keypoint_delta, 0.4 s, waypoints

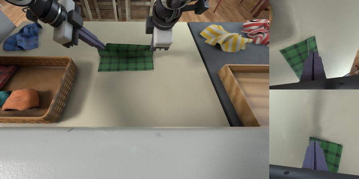R 78 301 380, 0 89 45, -1 45 -89, 2. L -142 299 383, 42 84 34, 0 -37 93, 2. Base. Head 0 60. Camera 1144, 0 87 50, 100 0 0

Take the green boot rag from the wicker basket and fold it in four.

R500515500500502496500498504 L500515500500502496500498504 B500500500
